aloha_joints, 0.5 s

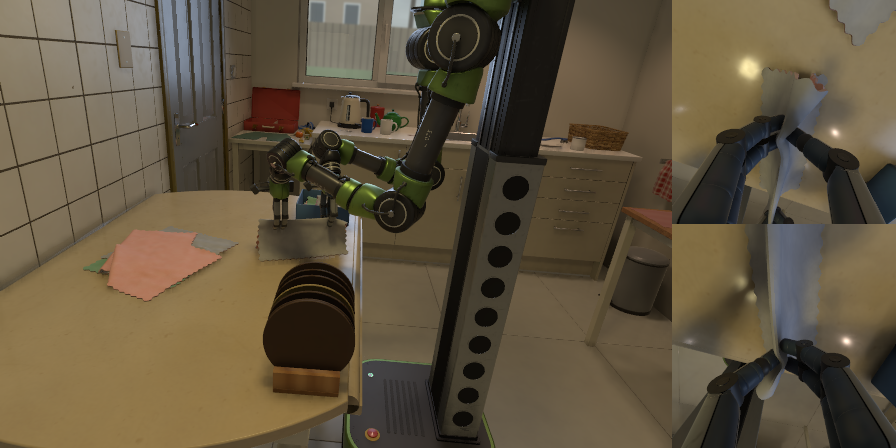R joints -13 -12 122 42 -111 96, 342 -92 880, 1 0 -100, 38 -92 1, 0, tips 0 -10 146, 12 4 147, -12 5 147. L joints -26 8 100 26 -77 139, 490 -33 879, 0 0 -100, 37 -93 0, 0, tips 0 8 145, 12 -5 146, -12 -6 146. Torso joints 656. Base. Camera 279 1116 1342, 3 -93 -36, -100 -6 6
[-0.455, 0.137, 1.752, 0.459, -1.352, 2.430, 0.00, 0.000, 0.008, 0.145, 0.012, -0.005, 0.146, -0.012, -0.006, 0.146, -0.223, -0.211, 2.128, 0.739, -1.935, 1.668, 0.00, 0.000, -0.010, 0.146, 0.012, 0.004, 0.147, -0.012, 0.005, 0.147, 0.656, 0.000, 0.000, 0.000]

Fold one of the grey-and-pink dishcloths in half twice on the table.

[-0.332, 0.080, 1.953, 0.515, -1.537, 2.389, 0.00, 0.000, -0.015, 0.132, 0.012, 0.014, 0.137, -0.012, 0.013, 0.137, -0.432, -0.159, 2.208, 0.742, -1.895, 1.930, 0.00, 0.000, 0.015, 0.132, 0.012, -0.015, 0.137, -0.012, -0.016, 0.137, 0.656, 0.000, 0.000, 0.000]
